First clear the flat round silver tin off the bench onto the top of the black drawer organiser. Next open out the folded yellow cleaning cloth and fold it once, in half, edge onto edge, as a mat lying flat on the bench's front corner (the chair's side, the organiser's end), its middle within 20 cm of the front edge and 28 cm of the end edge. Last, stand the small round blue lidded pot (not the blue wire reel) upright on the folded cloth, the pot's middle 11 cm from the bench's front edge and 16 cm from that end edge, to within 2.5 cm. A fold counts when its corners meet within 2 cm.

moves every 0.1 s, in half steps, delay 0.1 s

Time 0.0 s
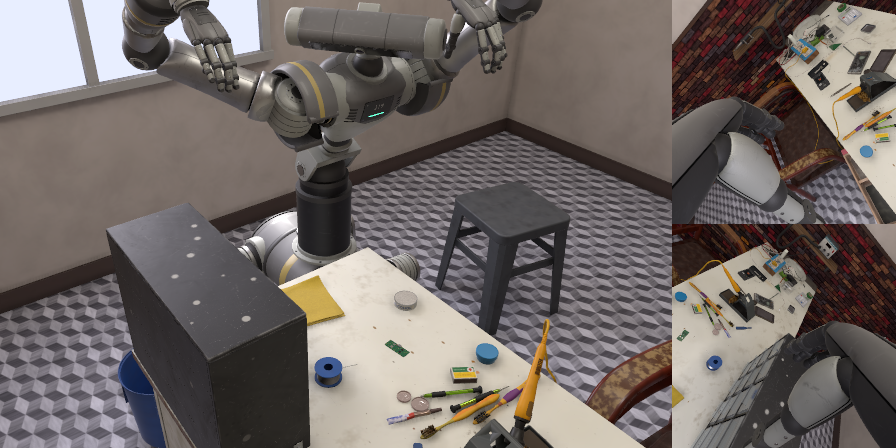C531 R451583507500600500560500420081t513490603i518589604m503590605r489590602l476588586e401590573 L559581523500600500440500580080t513510603i518411604m503410605r489410602l476412586e598569592

hold
R515512494500498500500t500503501i500497501m500496500r500496500l500497501
R537530485500492500500t500505501i500495501m500495500r500495500l500497502
R560550476500488500500m500495500r500495500
R575560470500486500500t500505500i500495500m500495500r500495500
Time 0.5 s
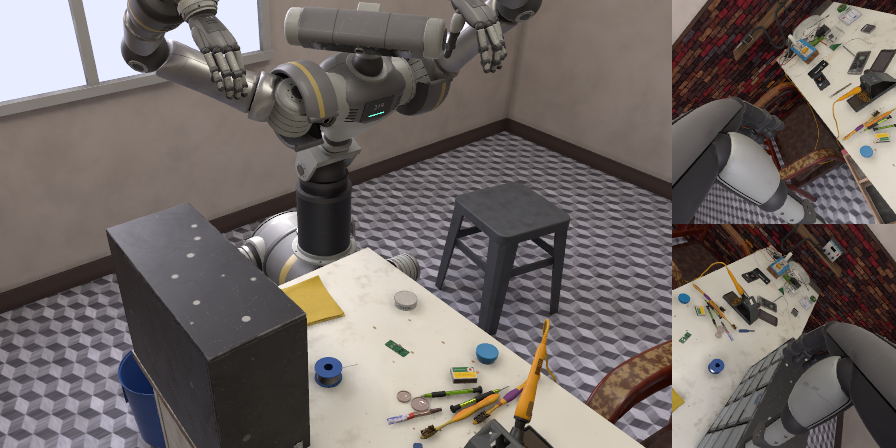C531 R458589504500600500564500423078t513494604i518584605m503585605r490585602l476585587e401591569 L559581523500600500440500580080t513510603i518411604m503410605r489410602l476412586e598569593

R583564470500486500500t500505500i500496500m500495500r500495500l500498501
R585568471500484500500t500508501i500496501m500498500l500496502
R584570474500484500500t501525500i500488501m500493500e512502447
R585572475499484498500t500505500i500498500m500498500l500499500e515500446
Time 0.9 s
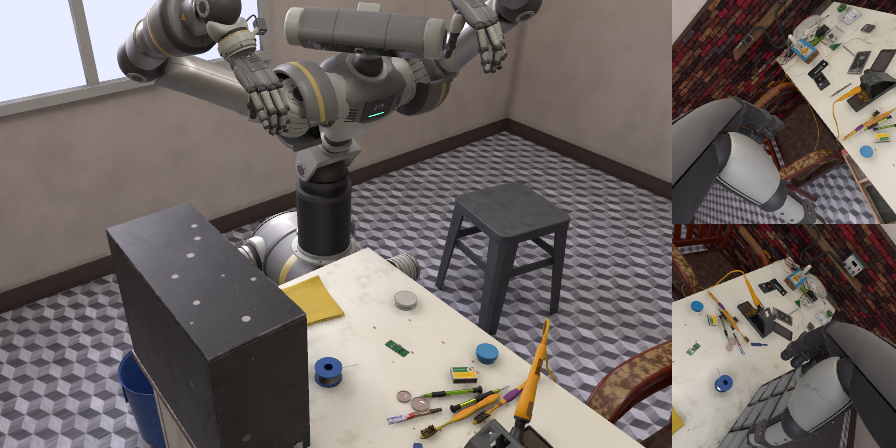C531 R476604498499600500572501431060t513506605i518577606m503580605r490580602l476582589e403592557 L559581523500600500440500580080t513510603i518411604m503410605r489410602l476412586e598569592

R584572482499484498500t500493499i500503499l501499500
R584574488500484500500i500506499m500502500
R584578494500484500500l501498501
R583578499499484498500l500498501
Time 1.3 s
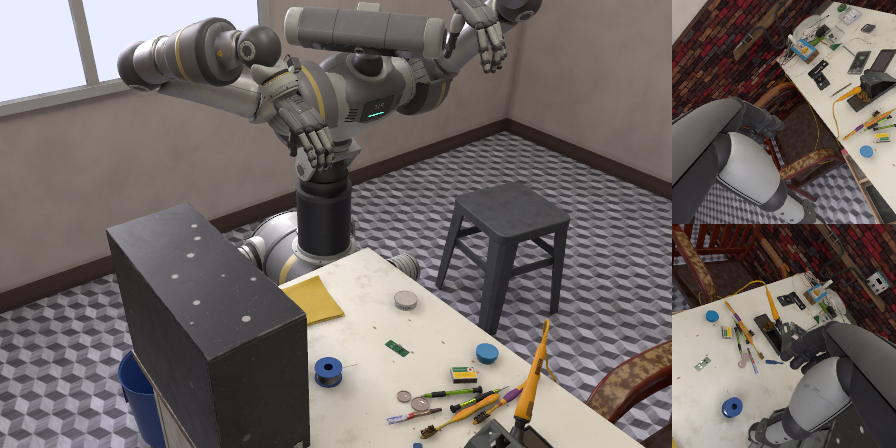C531 R492617495499600500579501439066t513501605i518579605m503579605r490580602l477581589e406592547 L559581523500600500440500580080t513510603i518411604m503410605r489410602l476412586e598569593

R581578506499484498500l500499501
R578580511500484500500l500501500e539488447
R576582518500484500500
R575582522499484498500l500501500
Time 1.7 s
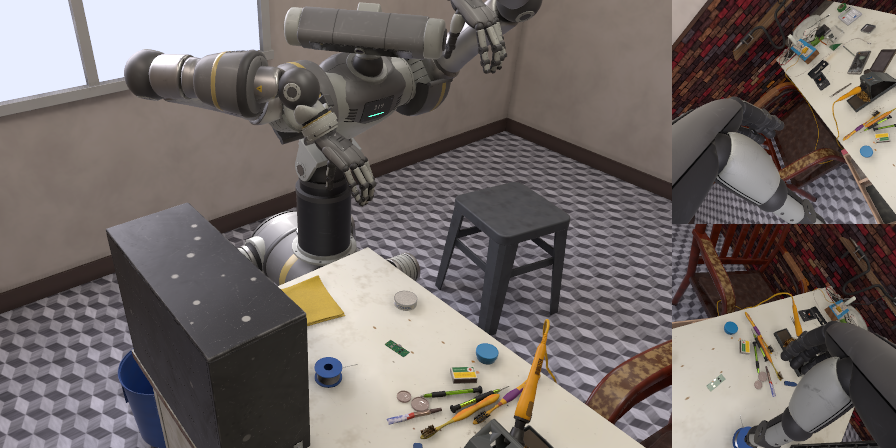C531 R511637497499600500587501450068t513499604i518580605m503579605r490580602l477580590e416591532 L559581523500600500440500580080t513510603i518411604m503410605r489410602l476412586e598569592

R572582527499484498500
R571582529500484500500
R569584530500484500500
R568586532500484500500
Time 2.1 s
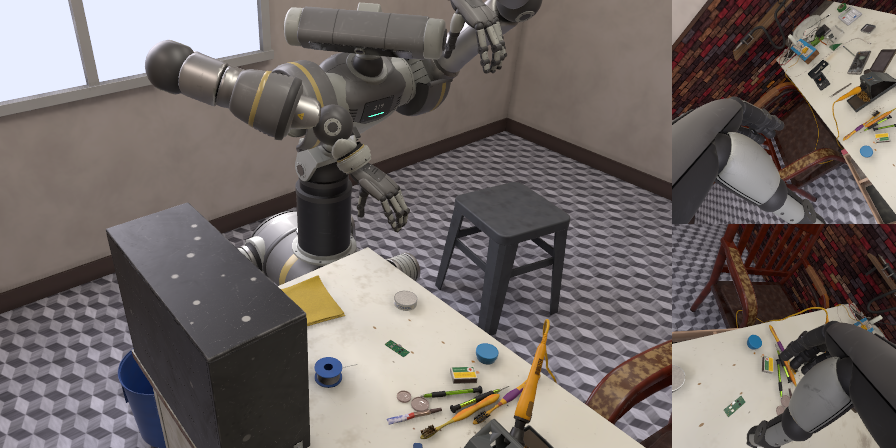C531 R526655503499600500592501461068t513499604i518580605m503579605r490580602l477580590e432583521 L560581523500600500440500580080t513510603i518411604m503410605r489410602l476412586e598569592

R563588536499482498500
R553592541499482498500
R541596542500484500500
R532598545500484500500
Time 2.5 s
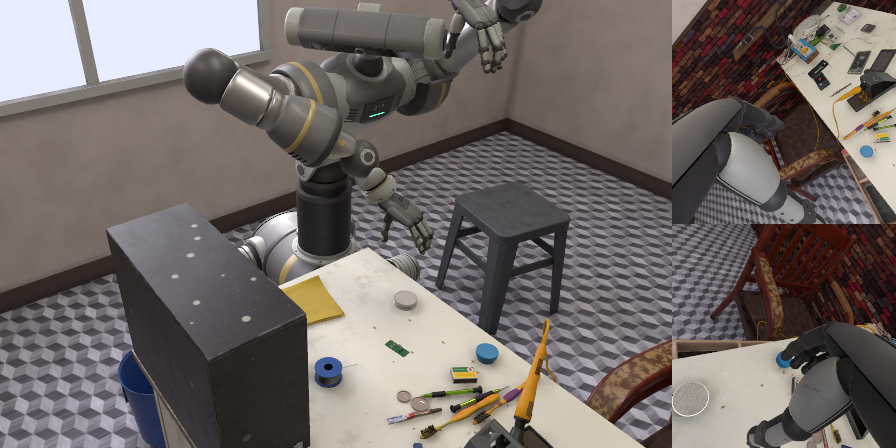C531 R538674512499600500596501473068t513499604i518580605m503579605r490580602l477580590e450588507 L560581523500600500440500580080t513510603i518411604m503410605r489410602l476412586e598569592

R518596541499484498500
R508590533499486498500
R500578523500488500500
R496564514500490500500
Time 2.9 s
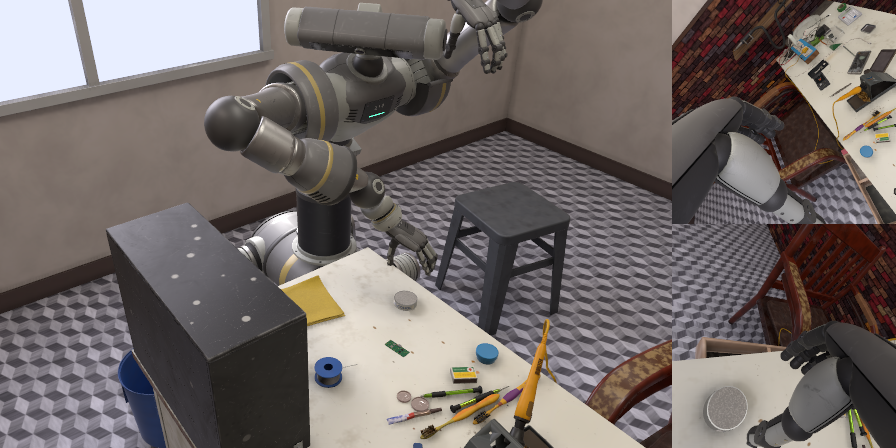C531 R540693519500600500599500483068t513499604i518580605m503579605r490580602l477580590e457605499 L559581523500600500440500580080t513510603i518411604m503410605r489410602l476412586e598569592

R496542507
hold
hold
hold
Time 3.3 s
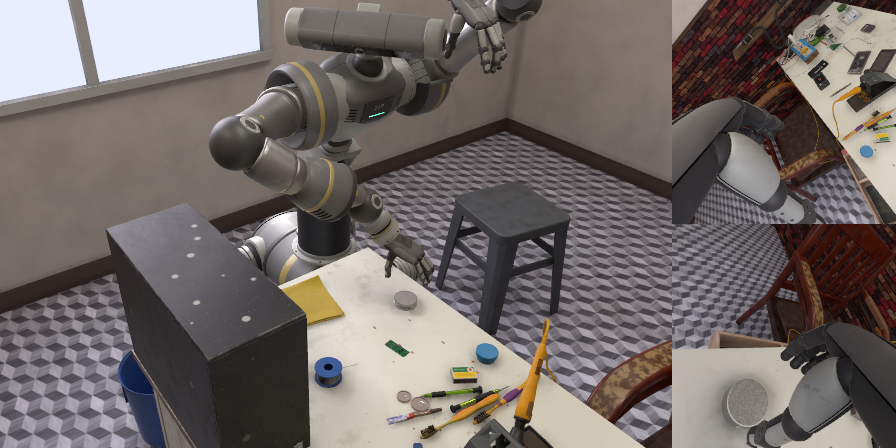C531 R540699520500600500599500485068t513499604i518580605m503579605r490580602l477580590e457610498 L559581523500600500440500580080t513510603i518411604m503410605r489410602l476412586e598569592

R500504500t500501500l500499500
R501528498t500502500i500499500m500499500r500498500
R501552498t500508501i500496501m500498500
R502562499t500502500i500499500m500499500
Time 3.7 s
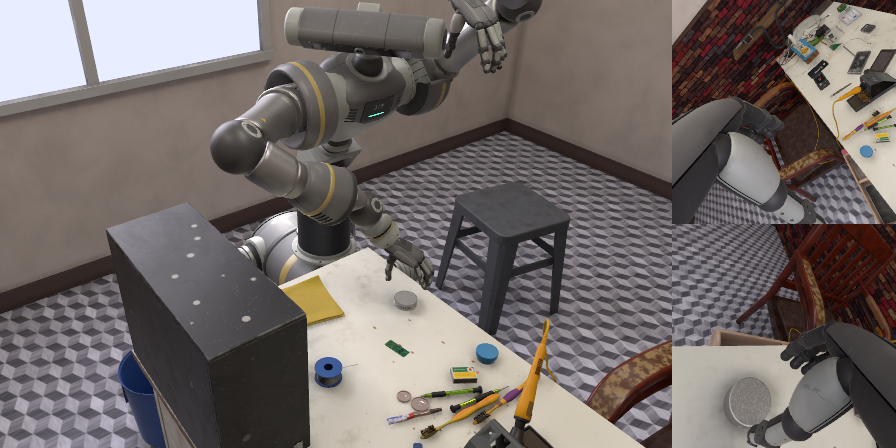C531 R540704520500600500599500485064t513502605i518578606m503579605r490579602l478576591e458615497 L560581523500600500440500580080t513510603i518411604m503410605r489410602l476412586e598569592

R502558499t500499500i500499500m500499500l499503499
R502546499
R502532499
R502518499
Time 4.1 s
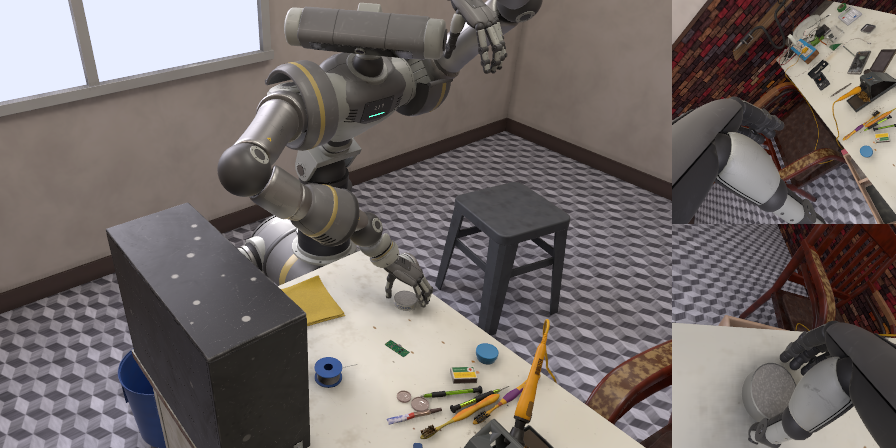C531 R541714520500600500599500485064t513501605i518577606m503578605r490578602l477578591e460622496 L559581523500600500440500580080t513510603i518411604m503410605r489410602l476412586e598569592

R500506500
hold
hold
Rt501505500i500496500m500494500
Rt502513500i500492500m500493500
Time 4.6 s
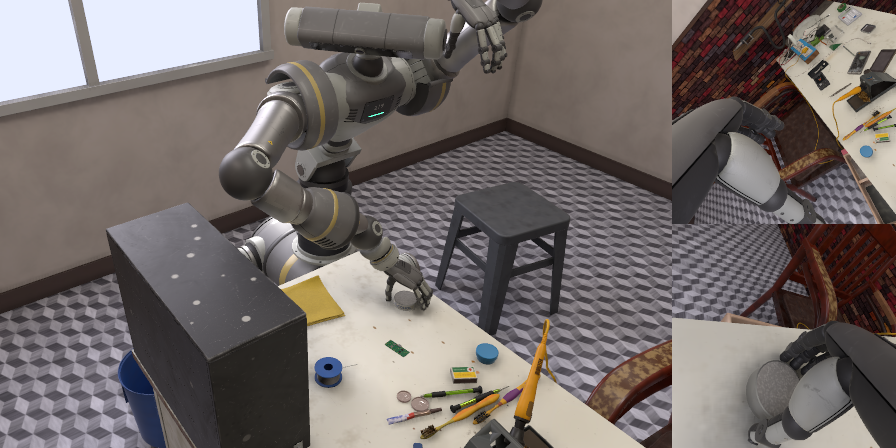C531 R541715520500600500599500485062t513502605i518576606m503576605r490578602l477579590e461624495 L560581523500600500440500580080t513510603i518411604m503410605r489410602l476412586e598569592

Rt502513500i500492500m500494500
Rt501510500i500492500m500494500
Rt501509499i500492499m500494500
Rt501511499
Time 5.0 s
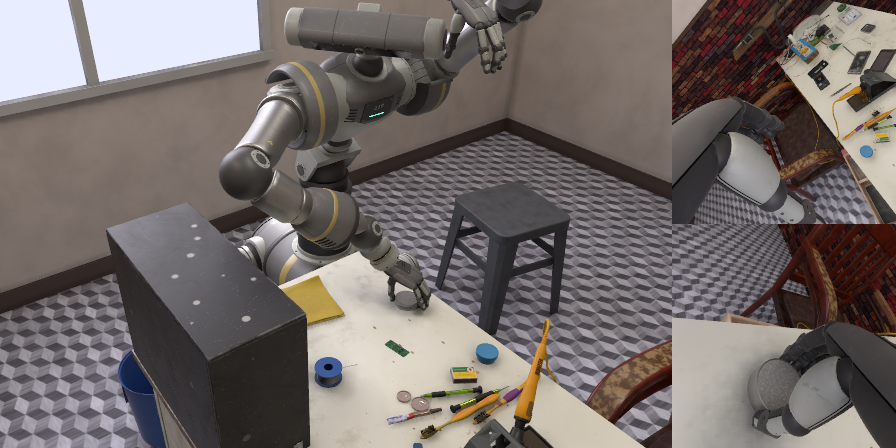C531 R541715520500600500599500485047t514511605i518570606m503570605r490578602l477579590e461624495 L560581523500600500440500580080t513510603i518411604m503410605r489410602l476412586e598569592

Rt501513500m499494500
Ri500494500
hold
Rt500512499
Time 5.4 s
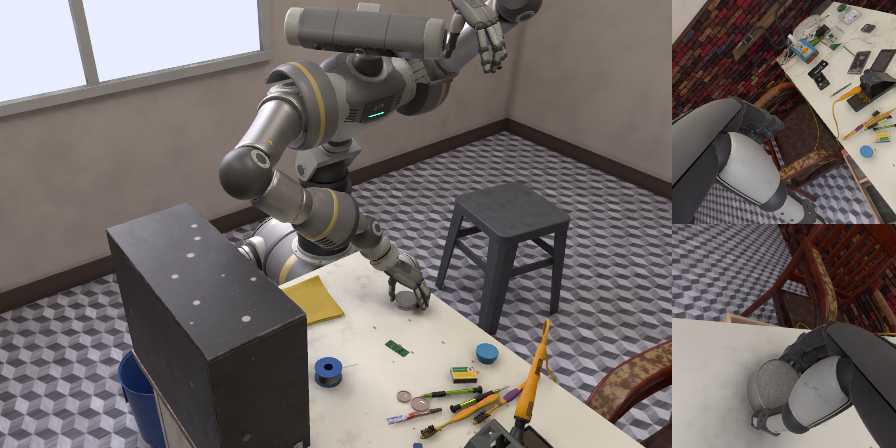C531 R541715520500600500599500485046t515511606i518570606m502569606r490578602l477579590e461624495 L559581523500600500440500580080t513510603i518411604m503410605r489410602l476412586e598569592

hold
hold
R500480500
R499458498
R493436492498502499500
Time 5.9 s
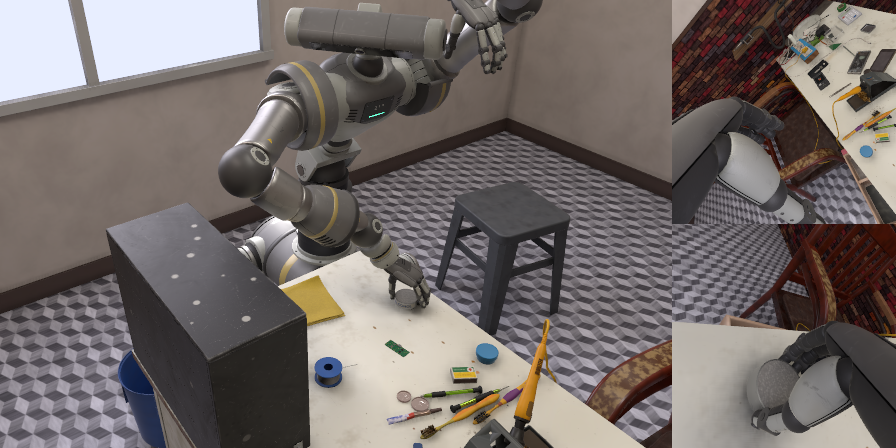C531 R541712520500600500599500485046t515511606i518570606m502569606r490578602l477579590e460623495 L560581523500600500440500580080t513510603i518411604m503410605r489410602l476412586e598569592

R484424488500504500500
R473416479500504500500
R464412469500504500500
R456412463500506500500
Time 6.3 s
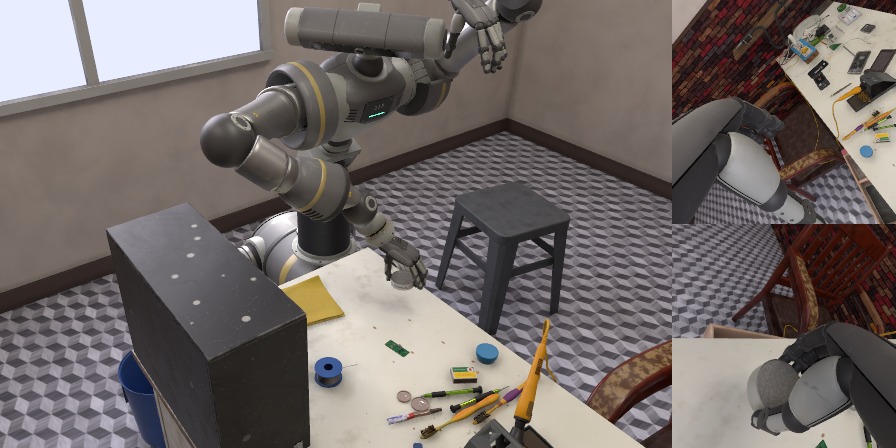C531 R536696516500600500599500483046t515511606i518570606m502569606r490578602l477579590e453609499 L560581523500600500440500580080t513510603i518411604m503410605r489410602l476412586e598569592

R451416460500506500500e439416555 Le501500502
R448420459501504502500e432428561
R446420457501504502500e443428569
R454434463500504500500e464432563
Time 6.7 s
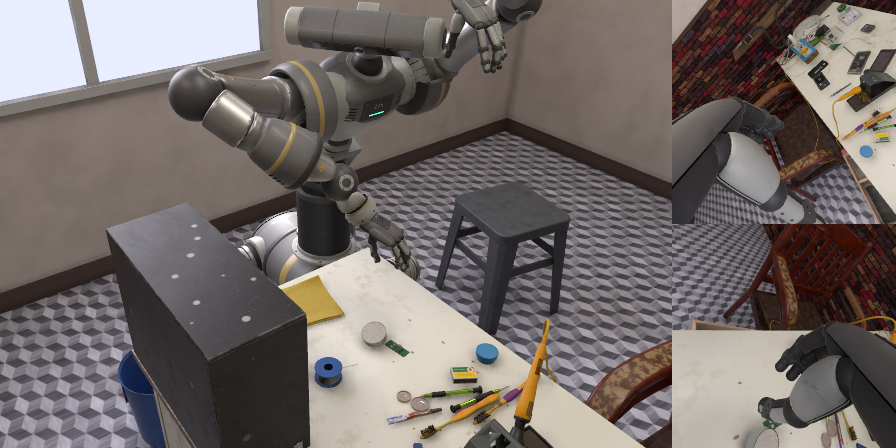C531 R525678508500600500598500479029t515522605i518564605m502564606r490578602l477579590e439593510 L559581523500600500440500580080t513510603i518411604m503410605r489410602l476412586e598569593

R475464478
hold
hold
R499504498500502500500t499498500i500498500m501497500r500496500l500499500
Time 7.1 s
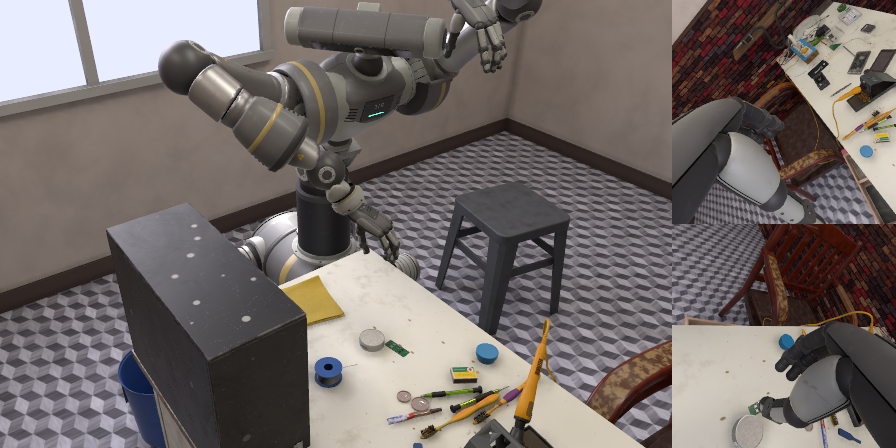C531 R521672504500600500598500478029t515523605i518563605m502564606r490578602l477579590e434584519 L559581523500600500440500580080t513510603i518411604m503410605r489410602l476412586e598569592

R500516492500510500500t498491500i500501500m501501500r500487500l499490502
R499532484500520500500t498488500i500505500m501505500r500491500l499494501
R499546475500530500500t498487500i500509500m500509500r500499500l499502499
R500554471500536500500t499488500i500510500m500510500r500507500l500507498
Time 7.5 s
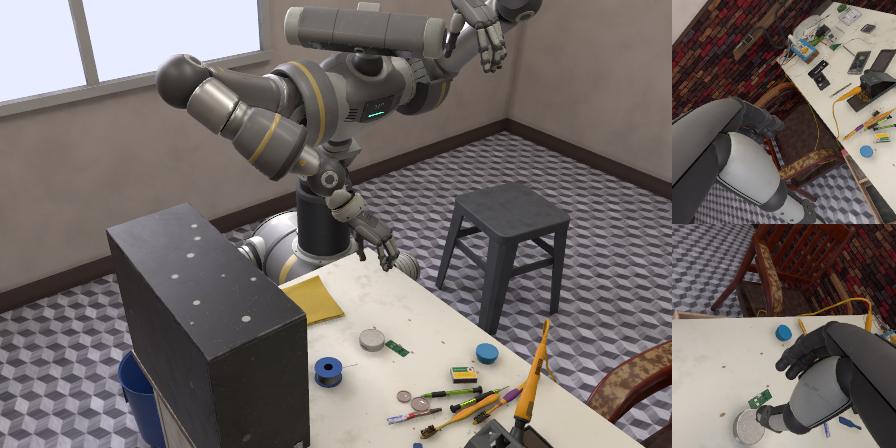C531 R520678501500600500594500465044t513512605i518568605m503568606r490569602l477570593e431594515 L560581523500600500440500580080t513510603i518411604m503410605r489410602l476412586e598569592

R499556469500538500500t500489500i500511500m500511500r500510500l501507498
R499556467500538500500t500491500i500509500m500509500r500508500l500507498
R499558467500538500500i500505500l500506498
R499558469500538500500
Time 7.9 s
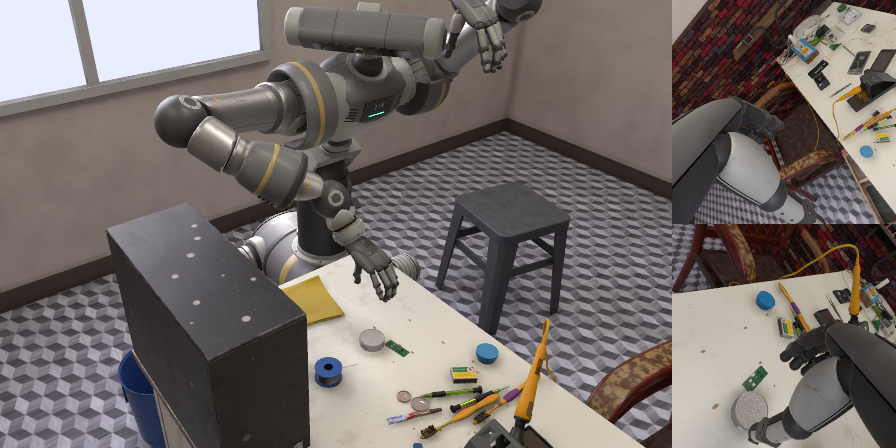C531 R520689495500600500582500443066t513500605i518579605m503579606r490579602l477577591e431606510 L559581523500600500440500580080t513510603i518411604m503411605r489410602l476412586e598569592

R500554473500536500500
R499548475500532500500
R498538480498526501500
R500530485498520501500
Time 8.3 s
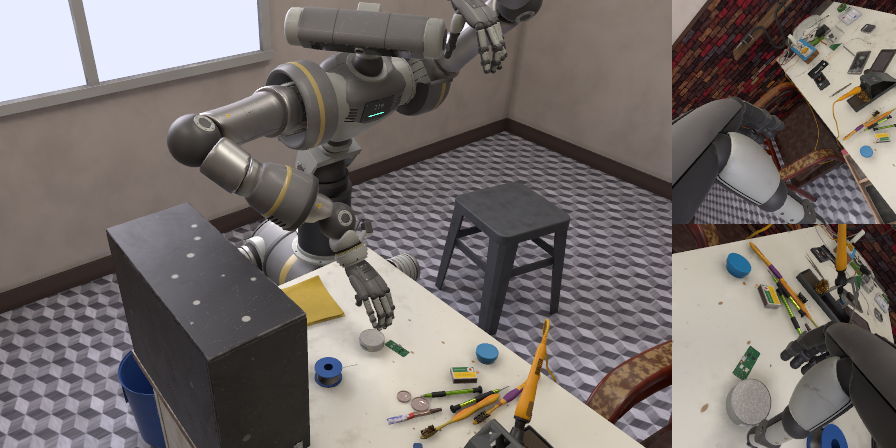C531 R520700489500600500565500424068t512499605i518579605m503580606r490580602l477580590e437612505 L559581523500600500440500580080t513510603i518411604m503410605r489410602l476412586e598569592

R500516492
hold
hold
hold
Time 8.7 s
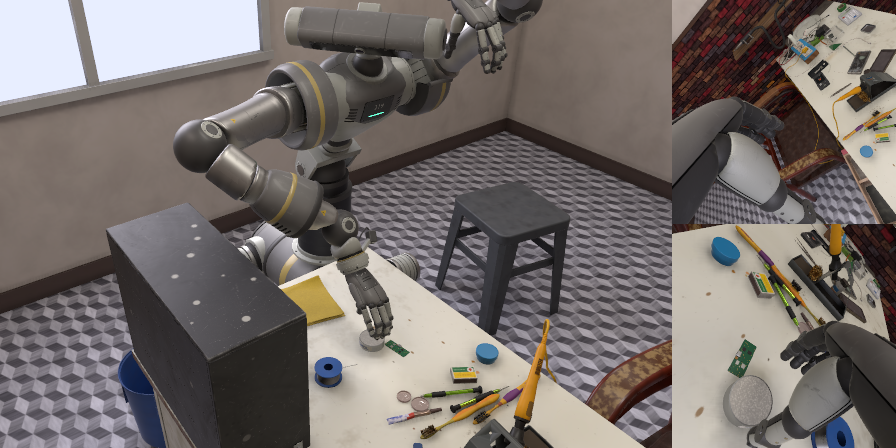C531 R520703487500600500560500420068t512499605i518579605m503580606r490580602l477580590e440614503 L559581523500600500440500580080t513510603i518411604m503410605r489410602l476412586e598569592

R502522501502500499500i500499500m500499500r500499500l500499500
R503544503i499500500m500500499r500498500
R501550504t500505501i500497501m500499500
R501544502499500498500t500500499i500499500m500499500
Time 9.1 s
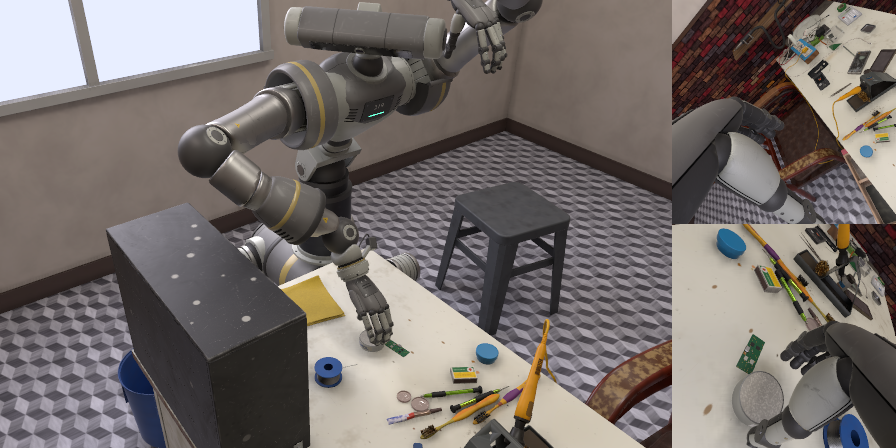C531 R520710488500600501560501420067t512500605i517579606m503579605r490578602l477579590e443618501 L560581523500600500440500580080t513510603i518411604m503410605r489410602l476412586e598569592

R502534501t500499500i500501500
R501526502t500505500i500498500m500498500
R501514502t500501500i500501500m500499500
Rt500502500i500499500
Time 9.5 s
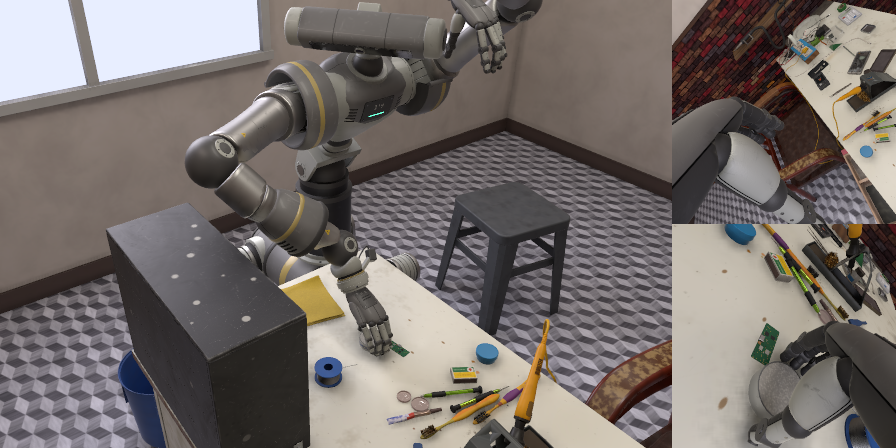C531 R520715488501600500560500420063t513502605i518577606m503578605r490578602l477579590e445621500 L560581523500600500440500580080t513510603i518411604m503410605r489410602l476412586e598569592

Rt500508500i500496500m500497500
Rt501516500i500491500m500495500
Rt500502500i500497500m500495500
Rt499498499i500492500m500494500
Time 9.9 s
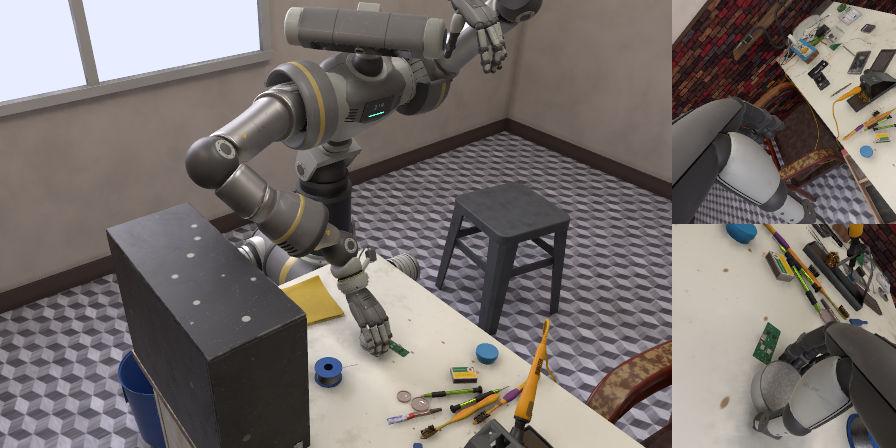C531 R521715488501600500560500420049t513512605i518572606m503574605r490578602l477579590e445621500 L560581523500600500440500580080t513510603i518411604m503410605r489410602l476412586e598569592

Rt501506499i501492500m500494500
Ri500492500m500494500
Rt501508500i500492499m500494500
hold
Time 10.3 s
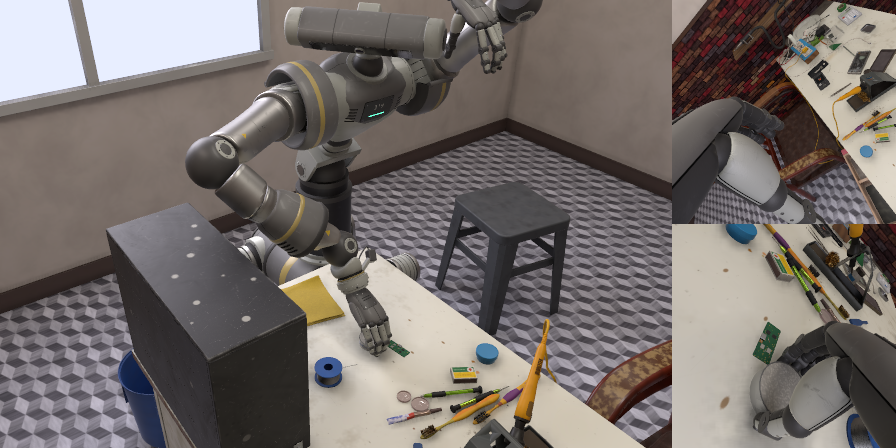C531 R521715488501600500560500420046t513510605i518568606m503569606r490578602l477579590e445621500 L560581523500600500440500580080t513510603i518411604m503410605r489410602l476412586e598569592

hold
Ri500495500
Rt500510499m500497500
hold
R500502500
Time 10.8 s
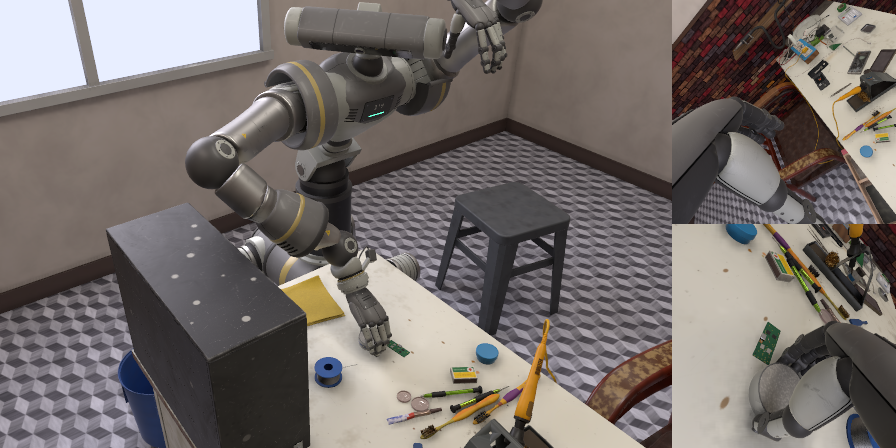C531 R521715488501600500560500420046t513509605i518567606m503568606r490578602l477579590e445621500 L559581523500600500440500580080t513510603i518411604m503410605r489410602l476412586e598569592

hold
hold
R500480500500498500500
R498456499501496502500
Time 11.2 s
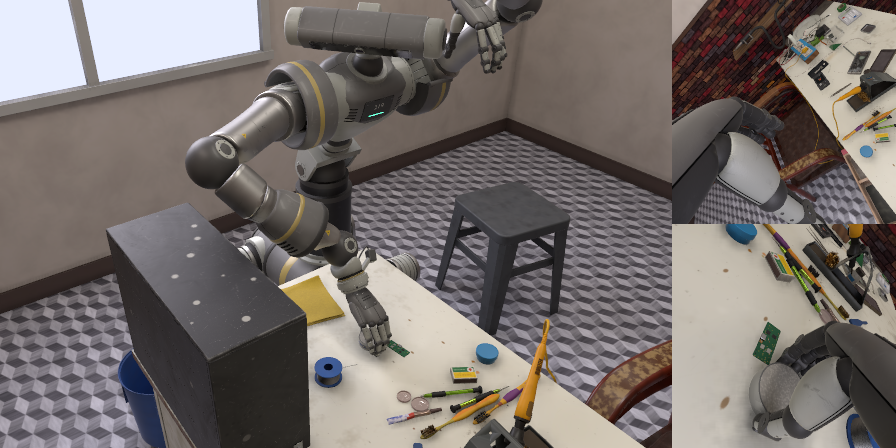C531 R520714488501600500561500420046t513509605i518567606m503568606r490578602l477579590e444620501 L560581523500600500440500580080t513510603i518411604m503410605r489410602l476412586e598569592

R494434495501494502500
R488420495500492500500
R479408493500490500500
R472402489500490500500
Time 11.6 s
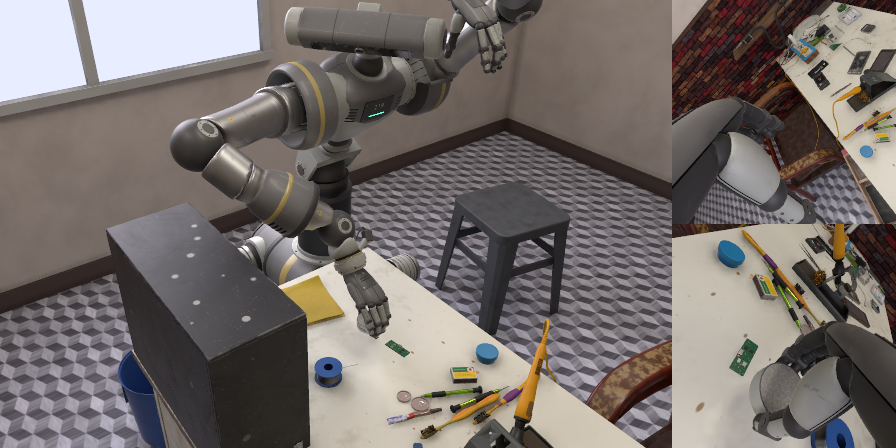C531 R519700487500600500564500423046t513509605i518567606m503568606r490578602l477579590e438614504 L560581523500600500440500580080t513510603i518411604m503410605r489410602l476412586e598569592

R467400487500488500500
R463400486500488500500
R460400485501490502500e423570558
R460402485501488502500e441610548
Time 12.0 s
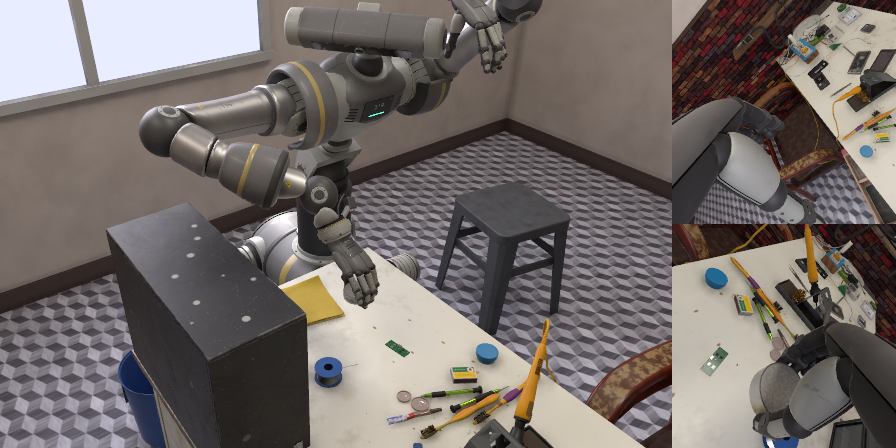C531 R511679485501600500570500429046t513509605i518567606m503568606r490578602l477579590e421613516 L560581523500600500440500580080t513510603i518411604m503410605r489410602l476412586e598569592

R456402486500486500500e467610537
R456402484500486500500e487580520
R453400482501488502500
R449404482501488502500
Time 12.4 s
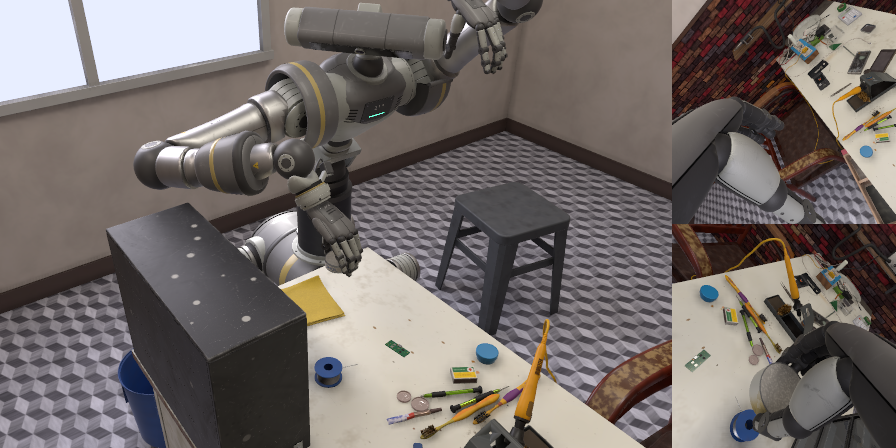C531 R500655481500600501577500436046t513509605i518567606m503568606r490578602l477579590e413636524 L560581523500600500440500580080t513510603i518411604m503410605r489410602l476412586e598569592

R447406476498488501500
R442412471498490501500
R436422465501490502500
R428434459501488502500
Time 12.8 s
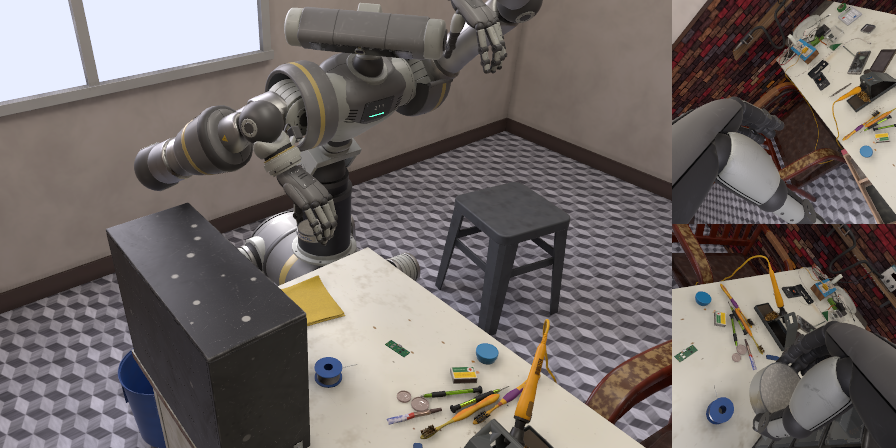C531 R488636475500600500582500443046t513509605i518567606m503568606r490578602l477579590e413634524 L560581523500600500440500580080t513510603i518411604m503410605r489410602l476412586e598569592

R420450448500488500500
R414466442500490500500
R413484438501490502500
R415496437499488502500
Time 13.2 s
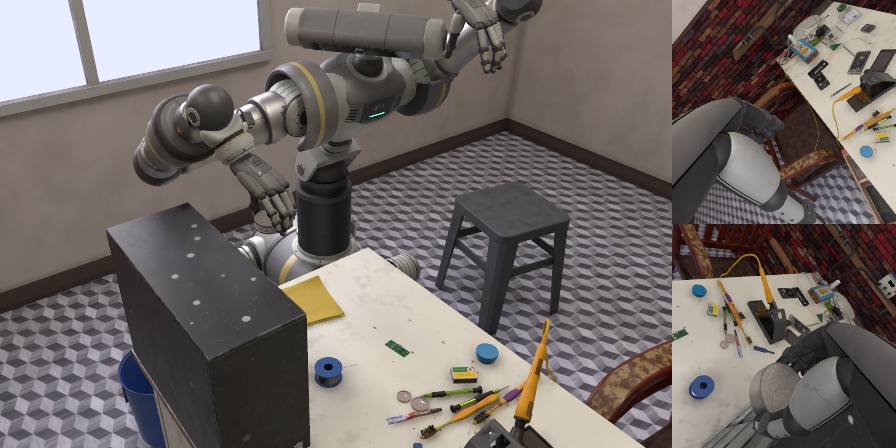C531 R472629465500600501586500449046t513509605i518567606m503568606r490578602l477579590e413632523 L559581523500600500440500580080t513510603i518411604m503410605r489410602l476412586e598569592

R417510437498488501500
R420522440500490500500
R436532452501492502500
R455542465499492502500
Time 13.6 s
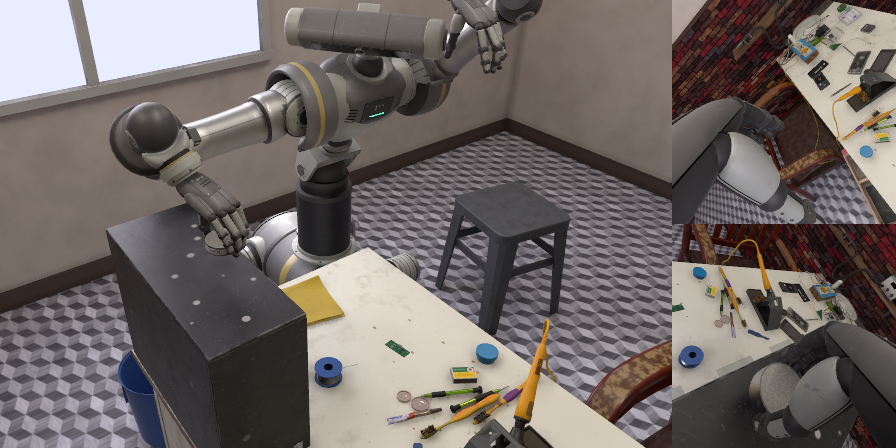C531 R455632452500600501590500456046t513509605i518567606m503568606r490578602l477579590e413629523 L559581523500600500440500580080t513510603i518411604m503410605r489410602l476412586e598569592

R476542482498494501500
R490536493500496500500
R498522499
hold
